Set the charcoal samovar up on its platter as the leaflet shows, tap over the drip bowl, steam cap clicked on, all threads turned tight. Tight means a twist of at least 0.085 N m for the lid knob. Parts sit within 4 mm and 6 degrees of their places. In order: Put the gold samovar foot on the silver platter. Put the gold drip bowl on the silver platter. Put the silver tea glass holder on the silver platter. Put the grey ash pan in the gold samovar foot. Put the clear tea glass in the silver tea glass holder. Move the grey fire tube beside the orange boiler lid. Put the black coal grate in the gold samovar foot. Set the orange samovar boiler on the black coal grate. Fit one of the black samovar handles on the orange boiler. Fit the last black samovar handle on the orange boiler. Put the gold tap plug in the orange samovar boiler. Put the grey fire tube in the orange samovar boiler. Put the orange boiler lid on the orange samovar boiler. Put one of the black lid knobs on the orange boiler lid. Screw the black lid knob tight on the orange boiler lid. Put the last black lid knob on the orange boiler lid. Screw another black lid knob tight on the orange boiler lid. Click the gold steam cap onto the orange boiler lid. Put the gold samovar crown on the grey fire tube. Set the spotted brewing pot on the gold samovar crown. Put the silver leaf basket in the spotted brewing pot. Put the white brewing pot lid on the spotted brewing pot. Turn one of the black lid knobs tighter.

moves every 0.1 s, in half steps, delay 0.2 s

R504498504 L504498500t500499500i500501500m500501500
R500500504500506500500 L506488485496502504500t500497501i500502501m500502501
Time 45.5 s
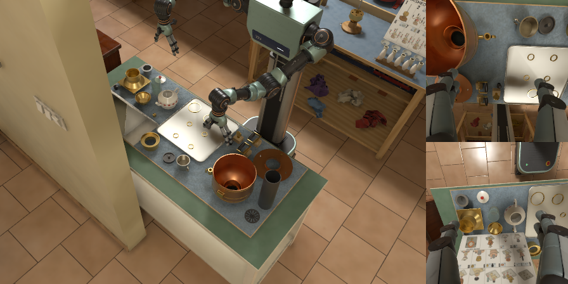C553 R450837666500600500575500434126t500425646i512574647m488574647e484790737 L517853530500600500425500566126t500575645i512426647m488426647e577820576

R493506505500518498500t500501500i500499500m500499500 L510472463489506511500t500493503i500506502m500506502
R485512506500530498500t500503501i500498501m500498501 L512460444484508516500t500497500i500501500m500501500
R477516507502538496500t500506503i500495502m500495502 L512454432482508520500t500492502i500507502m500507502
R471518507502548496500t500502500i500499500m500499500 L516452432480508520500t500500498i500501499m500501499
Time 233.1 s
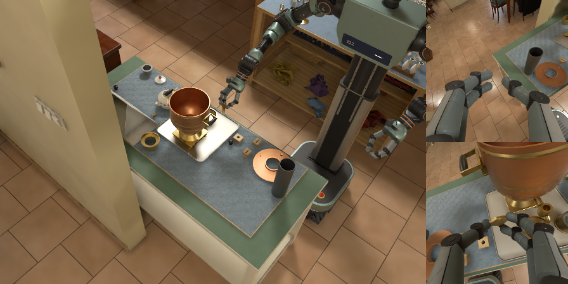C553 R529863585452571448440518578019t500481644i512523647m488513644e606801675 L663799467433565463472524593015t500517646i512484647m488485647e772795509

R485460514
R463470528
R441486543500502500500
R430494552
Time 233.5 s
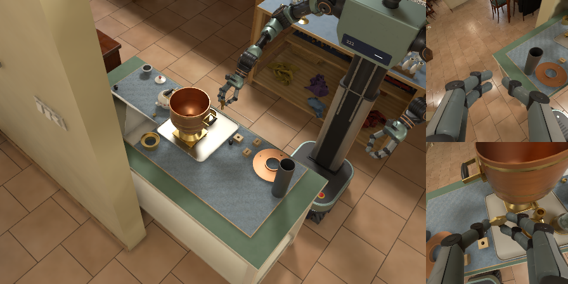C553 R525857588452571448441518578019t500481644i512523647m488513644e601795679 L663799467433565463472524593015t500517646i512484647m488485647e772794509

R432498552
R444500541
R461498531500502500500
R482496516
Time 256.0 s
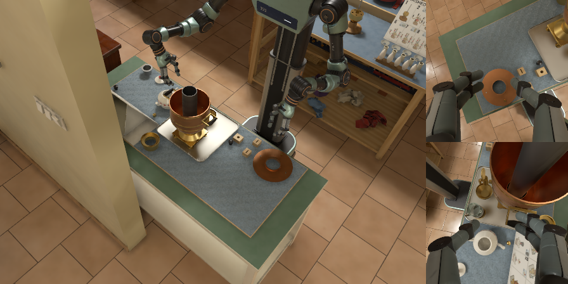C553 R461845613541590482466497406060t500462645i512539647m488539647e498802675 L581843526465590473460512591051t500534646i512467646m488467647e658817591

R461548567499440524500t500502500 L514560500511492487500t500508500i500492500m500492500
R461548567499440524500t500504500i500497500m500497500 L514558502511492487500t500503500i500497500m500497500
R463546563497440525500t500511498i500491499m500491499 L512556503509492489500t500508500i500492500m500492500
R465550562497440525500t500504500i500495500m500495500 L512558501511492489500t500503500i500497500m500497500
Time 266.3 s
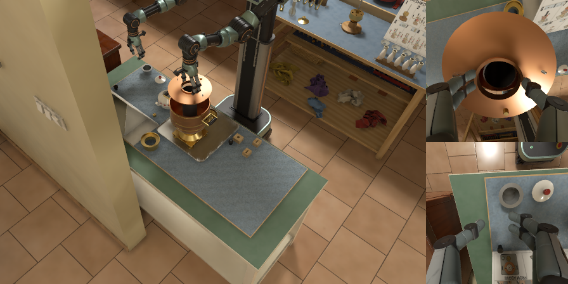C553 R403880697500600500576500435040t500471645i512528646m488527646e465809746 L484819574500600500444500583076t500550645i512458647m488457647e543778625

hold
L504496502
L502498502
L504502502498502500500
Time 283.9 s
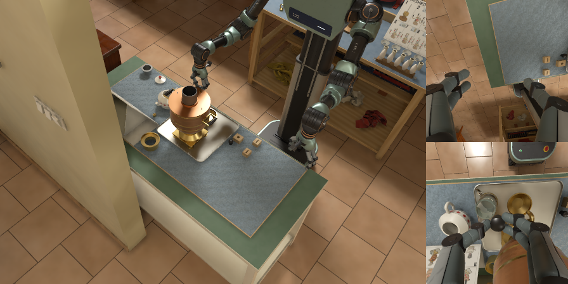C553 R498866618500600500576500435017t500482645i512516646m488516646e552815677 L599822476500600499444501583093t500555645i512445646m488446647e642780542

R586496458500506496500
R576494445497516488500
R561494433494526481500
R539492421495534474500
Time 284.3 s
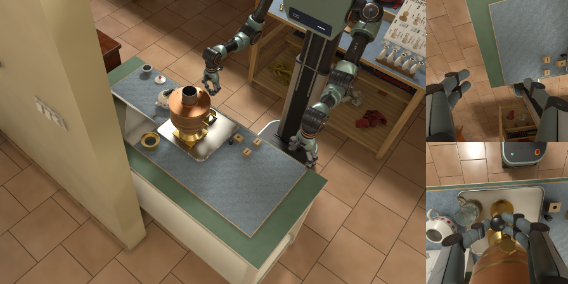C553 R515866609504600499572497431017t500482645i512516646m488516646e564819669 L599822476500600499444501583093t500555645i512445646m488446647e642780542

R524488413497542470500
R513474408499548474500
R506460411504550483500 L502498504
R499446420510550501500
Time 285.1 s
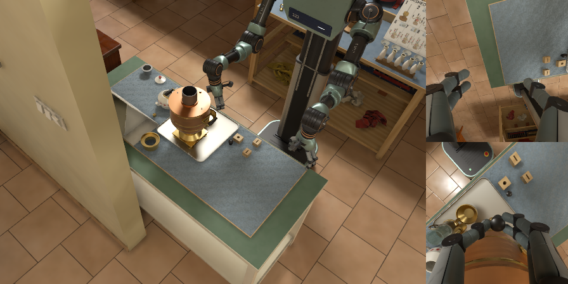C553 R520853575515599495517493402017t500482645i512516646m488516646e560808642 L599822476500600499444501583093t500555645i512445646m488446647e643781542

R462430452506520515500
R442442464503512510500
R427460482
R429478496
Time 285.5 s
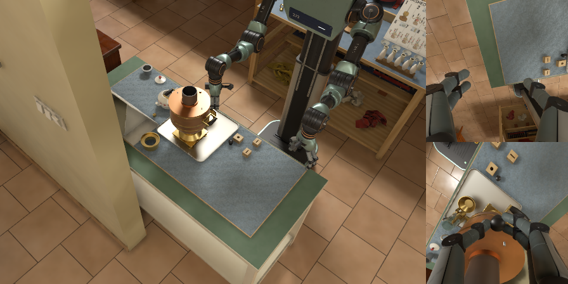C553 R510837562501600501497501400017t500482645i512516646m488516646e556793626 L599822476500600499444501583093t500555645i512445646m488446647e643781542

R446492504498500500500
R472498505
hold
R502496504
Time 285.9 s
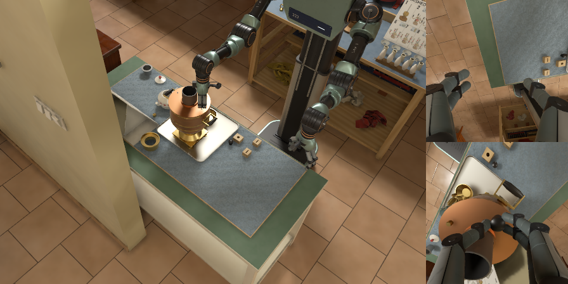C553 R498835562501600500497500400017t500482645i512516646m488516646e547784625 L599822476500600499444501583093t500555645i512445646m488446647e643781542

hold
hold
hold
hold
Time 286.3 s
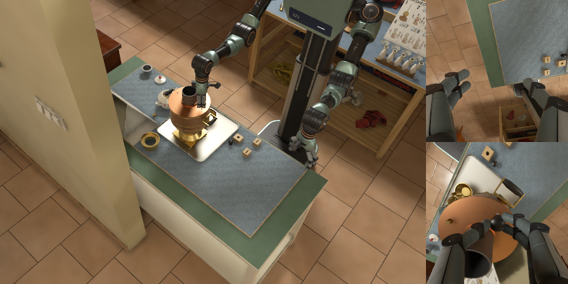C553 R498835562500600500497500400017t500482645i512516646m488516646e547784625 L599822476500600499444501583093t500555645i512445646m488446647e643781542

hold
R503498506
hold
R502498504
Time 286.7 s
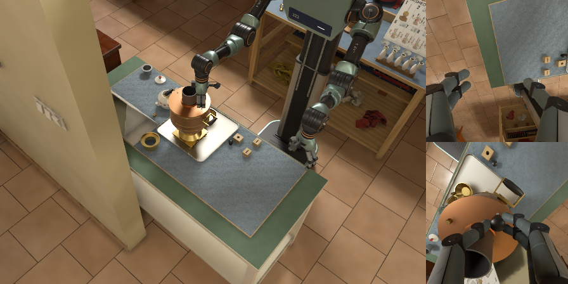C553 R498835562500600500497500400017t500482645i512516646m488516646e547784625 L599822476500600499444501583093t500555645i512445646m488446647e643781542

hold
R502500502
R502504502
R504508502502500498500
R504508504
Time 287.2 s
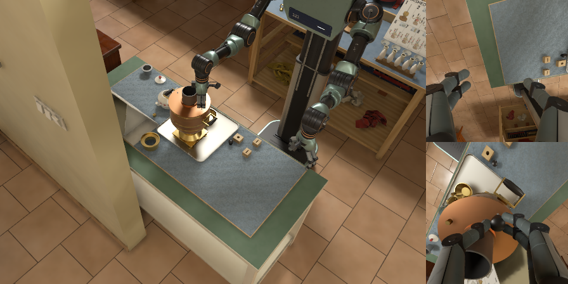C553 R498835562500600500497500400017t500482645i512516646m488516646e547785625 L599822476500600499444501583093t500555645i512445646m488446647e643781542

R502508504
R502510504
R502508504
R502508504
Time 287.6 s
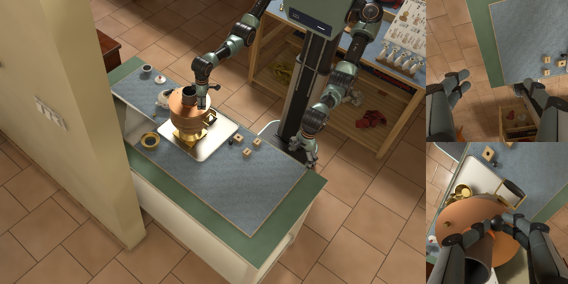C553 R499838562501600501497501400017t500482645i512516646m488516646e547784625 L599822476500600499444501583093t500555645i512445646m488446647e643781542

R500508504
R500506504
R502498504
hold
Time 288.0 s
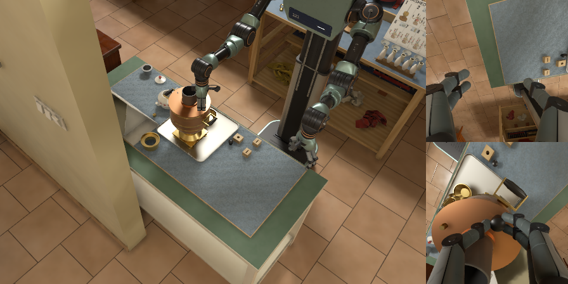C553 R499839562501600501497501400017t500482645i512516646m488516646e547784625 L599822476500600499444501583093t500555645i512445646m488446647e643781542

hold
hold
hold
hold
R502498504500540500500t500509497i500492497m500494498
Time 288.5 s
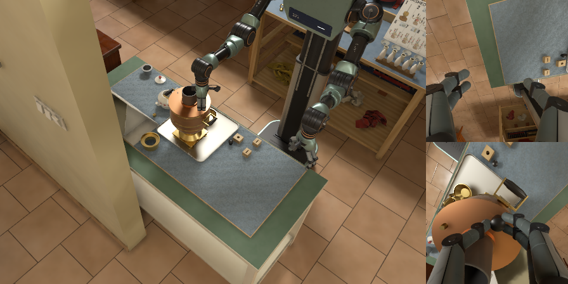C553 R499839562501600501497501400017t500482645i512516646m488516646e547784625 L599822476500600499444501583093t500555645i512445646m488446647e643781542

R502498504500580500500t500503499i500497499m500498499
R502498502498592500500t500501500i500499500m500499500
R502498502498594500500t500501500i500499500m500499500
R502498504500594500500t500501500i500499500m500499500
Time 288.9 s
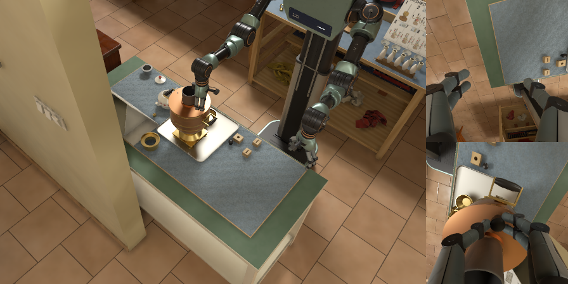C553 R499839562502600500460501409018t500481645i512516646m488517646e547784625 L599822476500600499444501583093t500555645i512445646m488446647e643781542

R502500504500594500500t500501500i500501500m500500499
R502500502500580500500t500498500i500503500m500503500
R502498502500562500500t500498499i500503499
R502496504500536500500t500498499m500502500
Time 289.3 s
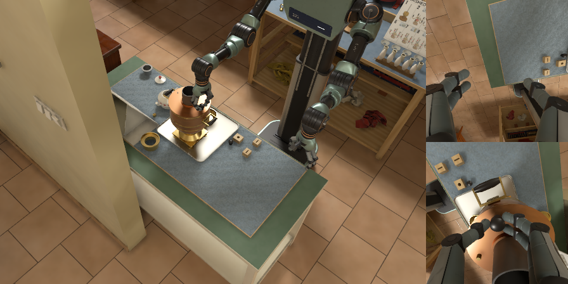C553 R499840561501600499408501461021t500480646i512518647m488518646e547785626 L599822476500600499444501583093t500555645i512445646m488446647e643781542

R502498504500508500500i500501500
R503498506500458500500t500500501i500502500m500501500
R501496506498414502500m500501500
R501496506500396502500i500501500m500501500
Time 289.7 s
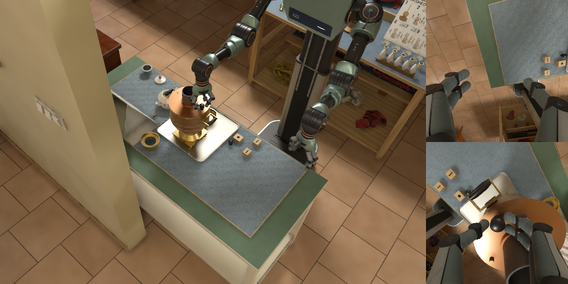C553 R499840561501600499407501463025t500478645i512520646m488520646e547785626 L599822476500600499444501583093t500555645i512445646m488446647e643781542

R501498506500392502500m500501500
R502496504500394502500t500499500
R501498506500396502500t500503500i500497501m500497500
R500498504500408500500t500503499i500499500m500498500
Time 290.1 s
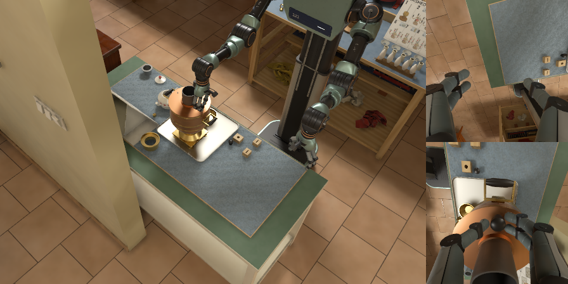C553 R499840562500600500452500412026t500478646i512521646m488521646e547786626 L599822476500600499444501583093t500555645i512445646m488446647e643781542

R500498504500426500500t500508498i500496499m500495499
R500496504500458500500t500502500i500499500m500499500
R500498504500490500500t500504499i500496499m500497499
R502498504500540500500t500506498i500494499m500495499
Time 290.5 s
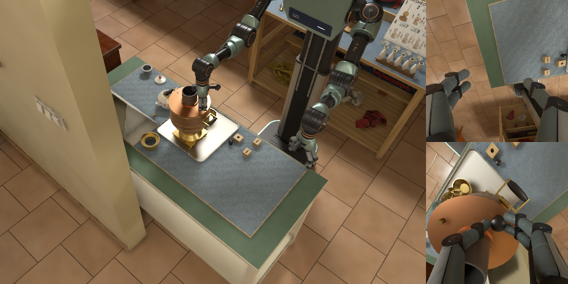C553 R499839562500600500514500401020t500482645i512519646m488519646e547786626 L599822476500600499444501583093t500555645i512445646m488446647e643781542

R504498504500586500500t500505498
R504498504500604500500t500504499i500496499m500496499
R504498504500608500500t500503499i500497499m500497499
R502498502500608500500m500498499
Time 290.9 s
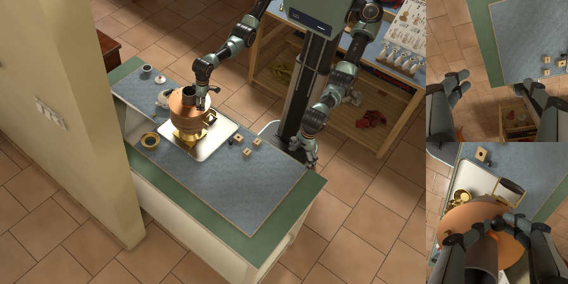C553 R499839562500600500463500407019t500482645i512518646m488518646e548786626 L599822476500600499444501583093t500555645i512445646m488446647e643781542

R502498502500606500500t500502499i500498499
R502496502500592500500t500501500i500499500m500499500
R502498504500574500500t500499500i500501500m500501500
R502498504498542500500t500498500i500502500m500502500
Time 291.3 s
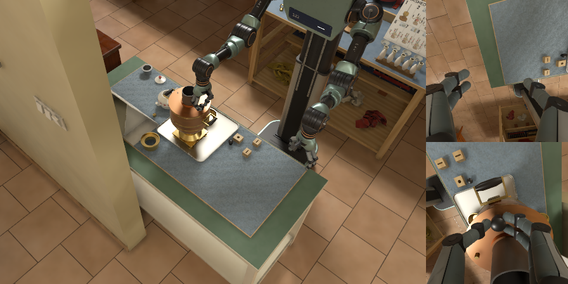C553 R499839562500600500409500459019t500482645i512518646m488518646e548786625 L599822476500600499444501583093t500555645i512445646m488446647e643781542

R502498504498510500500t500498500i500503500m500503500
R500496504500458500500
R501496506500414502500t500498500m500501500
R501498506500398502500
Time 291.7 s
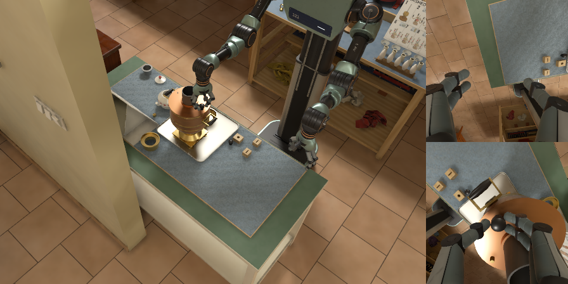C553 R499839562500600500407500463024t500479645i512521646m488521646e548786626 L599822476500600499444501583093t500555645i512445646m488446647e643781542

R500498504500392500500
R500496504500392500500
R500498504500396500500t500503500i500497500m500497500
R500498504500408500500t500503499i500498499m500498499
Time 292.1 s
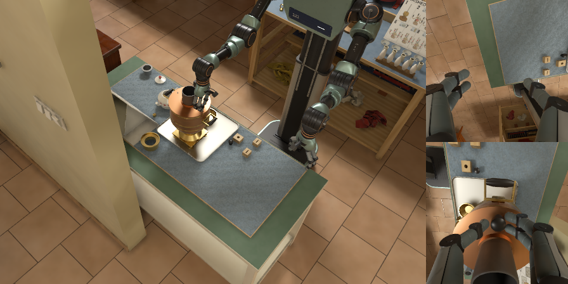C553 R499839562500600500461500408026t500478645i512521646m488521646e548786626 L599822476500600499444501583093t500555645i512445646m488446647e643781542

R498496504500426500500t500503500i500497500m500497500
R500498504500456500500t500503499
R502498504500490500500t500507498i500494499m500495499
R504498504500542500500t500511496i500491497m500492497
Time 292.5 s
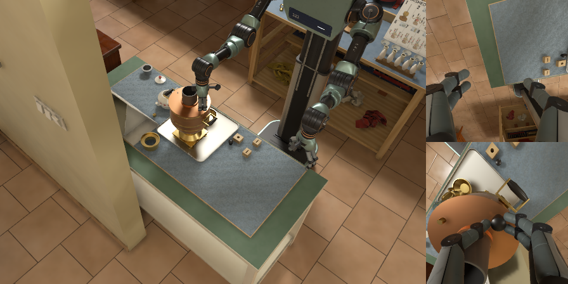C553 R499839562500600500514500401021t500481645i512519647m488518646e547786626 L599822476500600499444501583093t500555645i512445646m488446647e643781542

R504498504500586500500t500509497i500493498m500493498
R504498504500606500500t500508498i500493498
R504498504500608500500t500506498i500494498m500495499
R504498502500608500500t500505499i500495499m500496499
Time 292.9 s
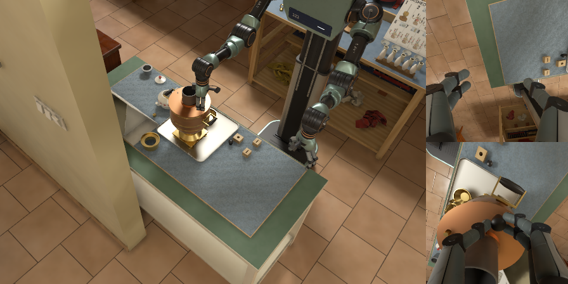C553 R499839562500600500463500407018t500483645i512518646m488517646e547786626 L599822476500600499444501583093t500555645i512445646m488446647e643781542

R502498502500604500500t500503499i500497499m500497499
R502498502500592500500t500501500i500499500m500499500
R502498502500572500500t500499500i500501500m500501500
R502498502498544500500t500498500i500502500m500502500
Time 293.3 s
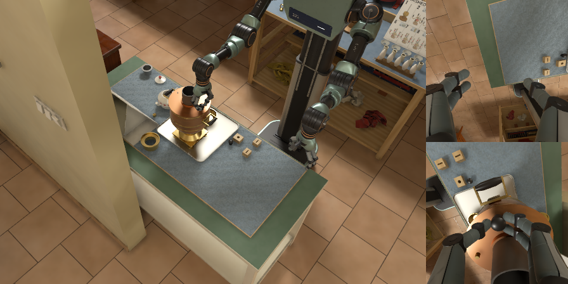C553 R499839562500600500409500458019t500482645i512518646m488518646e548786625 L599822476500600499444501583093t500555645i512445646m488446647e643781542

R502498504498510500500i500503500m500502500
R501498506500458500500
R501498506500414502500i500501500
R500496504500396502500t500498500m500501500
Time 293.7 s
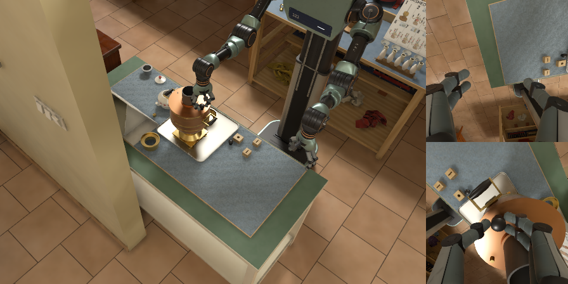C553 R499840562500600500407500463023t500480645i512521647m488520646e548786626 L599822476500600499444501583093t500555645i512445646m488446647e643781542

R500498504500392500500
R500496504500390500500m500501500
R499498506500392500500t500502500i500497500m500497500
R500498504500408500500t500503499i500497499m500497499
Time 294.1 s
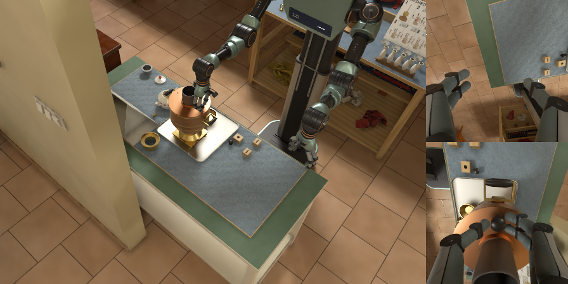C553 R499839562500600500452500413025t500479645i512521647m488521646e548786626 L599822476500600499444501583093t500555645i512445646m488446647e643781542

R500498504500428500500t500502500i500497500m500497500
R502496504500458500500t500503499i500497499m500498499
R502496504500490500500t500507498i500494499m500495499
R502498504500540500500i500495498
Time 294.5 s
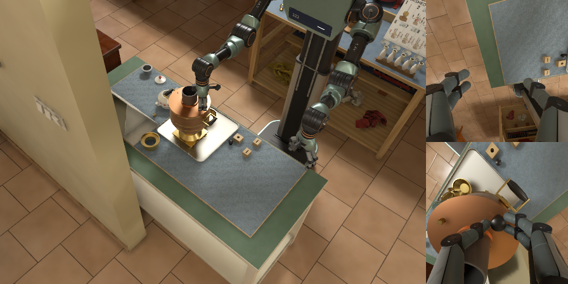C553 R499839562500600500514500401021t500481645i512519646m488518646e547786626 L599822476500600499444501583093t500555645i512445646m488446647e643781542

R502498504500586500500i500494498m500494498
R504498504500606500500i500495499m500495499
R504498504500608500500
R502498502500608500500
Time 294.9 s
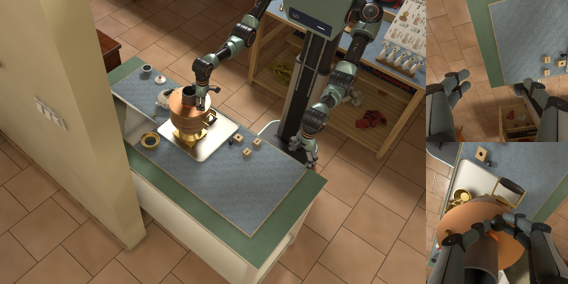C553 R499839562500600500473500404018t500482645i512518646m488517646e547786626 L599822476500600499444501583093t500555645i512445646m488446647e643781542

R502498502500608500500t500504499i500496499m500496499
R502498502500592500500t500502500i500499500m500499500
R502498502500572500500t500499500i500501500m500501500
R502498504498544500500t500498500i500503500m500503500
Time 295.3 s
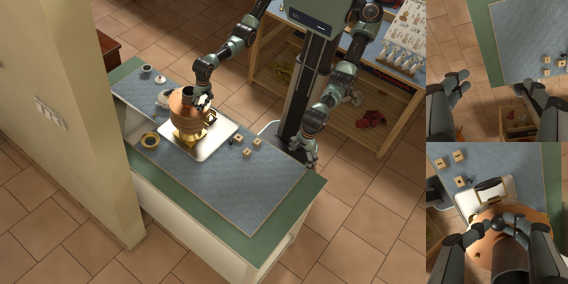C553 R499839562500600500409500458019t500481645i512518646m488517646e548786625 L599822476500600499444501583093t500555645i512445646m488446647e643781542

R502498504498518500500
R502498504500504500500
Rm500501500
Rt500499500i500501500m500501500
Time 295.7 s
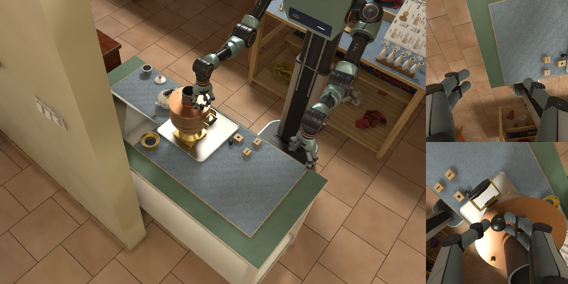C553 R499840561500600500403500478023t500480645i512520646m488520646e548786626 L599822476500600499444501583093t500555645i512445646m488446647e643781542

Rt500498500
Rm500501500
hold
hold
R502496504
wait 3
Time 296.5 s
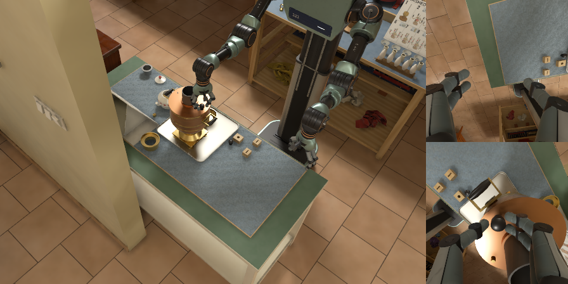C553 R499839561500600500403500477026t500478645i512521647m488521647e548786626 L599822476500600499444501583093t500555645i512445646m488446647e643781542

R501498506500454500500
R499498506500408500500
R499498506500394500500
R500498504500392502500
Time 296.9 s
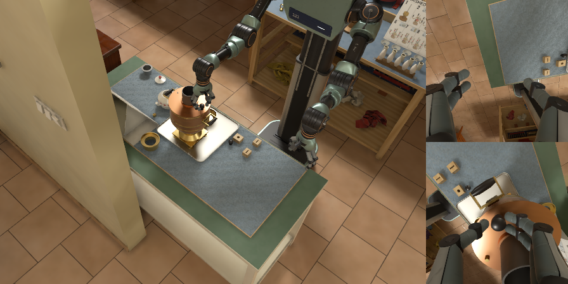C553 R499839562500600500415500447026t500478645i512521647m488521647e548786626 L599822476500600499444501583093t500555645i512445646m488446647e643781542

R500498504500392502500
R500498504500396500500t500503500i500497500m500496500
R500496504500408500500t500502500i500498500m500498500
R500496504500428500500t500506499i500495499m500495499
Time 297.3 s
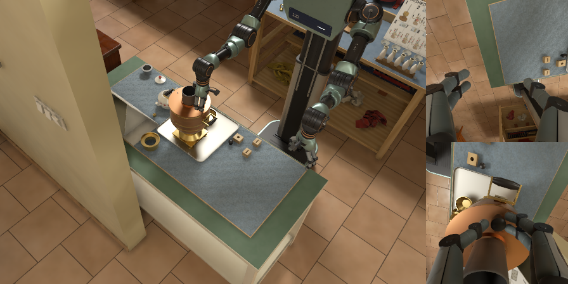C553 R499839562500600500481500402025t500478645i512521647m488521647e548786626 L599822476500600499444501583093t500555645i512445646m488446647e643781542

R500498504500456500500t500501500i500499500m500499500
R500498504500490500500t500504499i500496499m500496499
R502498504500542500500t500507498i500493498m500494498
R505498506500586500500i500494498
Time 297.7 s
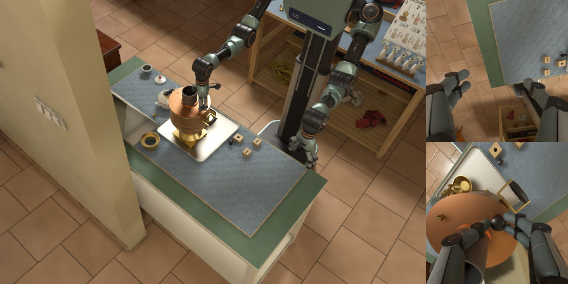C553 R499839562500600500514500401020t500481645i512519647m488518646e547786626 L599822476500600499444501583093t500555645i512445646m488446647e643781542

R504498504500604500500i500494498m500494498
R504498504500610500500t500505499m500495499
R502498504500610500500t500504499i500495499m500496499
R502498502500604500500t500503499i500497499m500497499
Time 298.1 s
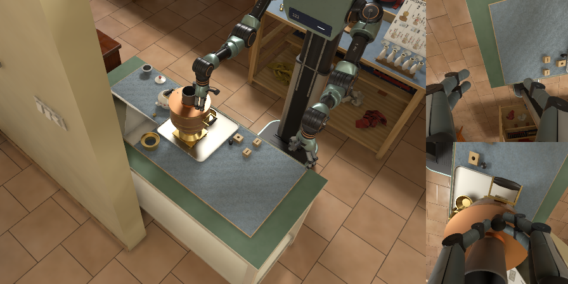C553 R499839562500600500445500417018t500482645i512518646m488517646e548786626 L599822476500600499444501583093t500555645i512445646m488446647e643781542

R502498502500590500500t500501500i500499500m500499500
R502498504500574500500t500499500i500501500m500501500
R502498504498544500500t500498500i500502500m500502500
R502498504498508500500i500502500m500502500
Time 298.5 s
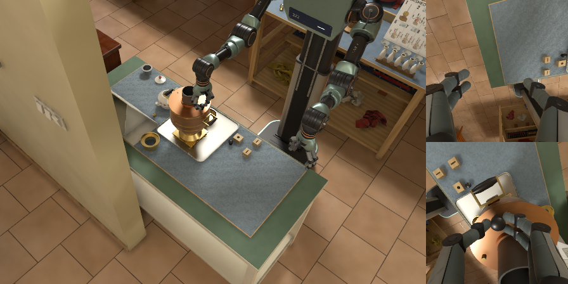C553 R499839562500600501405500470020t500481645i512518647m488518646e548785625 L599822476500600499444501583093t500555645i512445646m488446647e643781542

R500498504500458500500
R500498504500416500500
R501496506500398500500t500499500m500501500
R501496506500394500500t500498500i500501500
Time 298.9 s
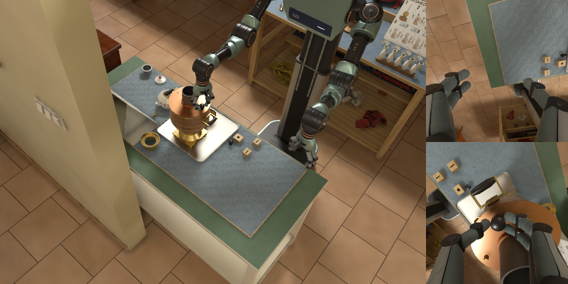C553 R499839562500600500416500446023t500480645i512520647m488520646e548786626 L599822476500600499444501583093t500555645i512445646m488446647e643781542

R500498504500392500500m500501500
R500498504500394500500t500502500i500497500m500498500
R500498504500406500500t500504499i500497499
R500498504500428500500t500503500i500497500
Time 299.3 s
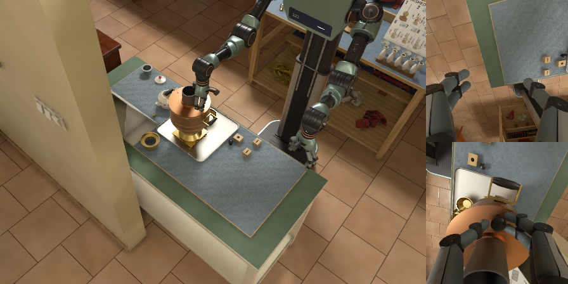C553 R499839562500600500481500402025t500479645i512520647m488520646e547786626 L599822476500600499444501583093t500555645i512445646m488446647e643781542

R500498504500458500500t500503499i500497499m500498499
R500496504500490500500t500506498i500494498m500495498
R502496504500540500500t500507497i500493498m500494498
R502496504498586502500i500494498
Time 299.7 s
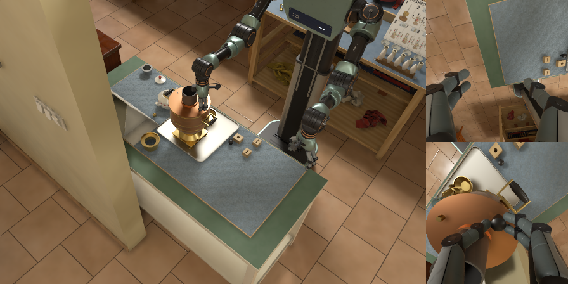C553 R499839562500600500515500401020t500482645i512519646m488518646e547786626 L599822476500600499444501583093t500555645i512445646m488446647e643781542

R504496504498606502500t500507498i500494498m500494499
R504496504500608500500t500506498m500495499
R504496502500606500500
R502496502500604500500t500504499i500496499m500496499
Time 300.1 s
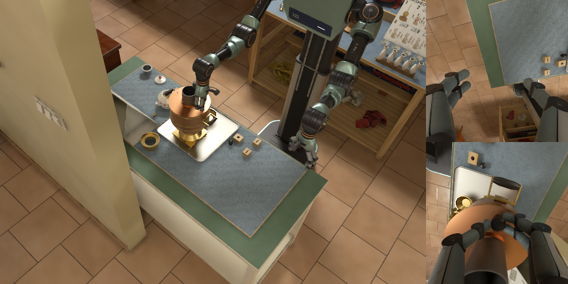C553 R499839562500600500445500416018t500483644i512518646m488517646e548786626 L599822476500600499444501583093t500555645i512445646m488446647e643781542

R502496502498594500500t500502500i500499500m500499500
R502498504498574500500t500499500i500501500m500501500
R502498504500542500500t500498500i500502500m500502500
R502498504500510500500m500502500
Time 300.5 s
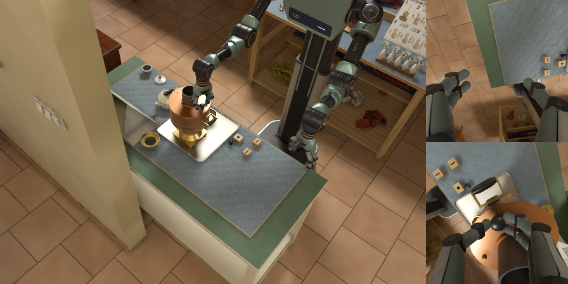C553 R499839562500600500405500469020t500482645i512518646m488518646e548786626 L599822476500600499444501583093t500555645i512445646m488446647e643781542

R502498504500458500500
R501498506500414500500
R501496506500394500500
R501498506500392500500
